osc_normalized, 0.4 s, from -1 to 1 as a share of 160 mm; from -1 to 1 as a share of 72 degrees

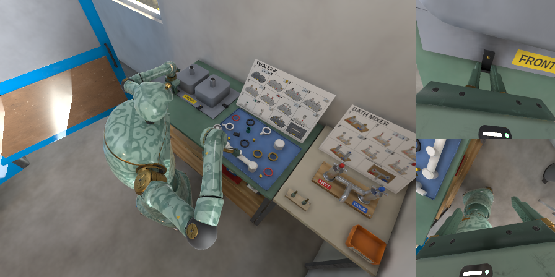R 365 -189 292, 0 0 -100, 0 -100 0, 110. L 179 591 39, 0 0 -100, 65 -76 0, 21. Base. Camera 314 -567 1067, 5 56 -83, 99 -12 -3

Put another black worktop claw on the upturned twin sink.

[0.000, 0.000, 0.000, 0.000, 0.000, 0.000, -1.00, 0.002, -0.002, -0.033, 0.000, 0.000, 0.000, 0.77, 0.000, 0.000, 0.000]
